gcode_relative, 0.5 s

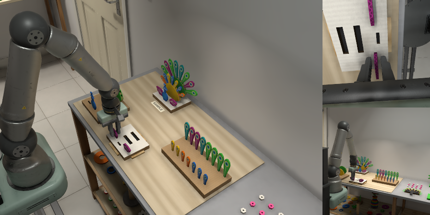R 382 1 52, 0 0 -100, -100 1 0, 18. Camera 12 -855 971, 43 62 -65, 82 -58 0

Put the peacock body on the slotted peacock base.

G91 G1 X0.3 Y0.4 Z12.0
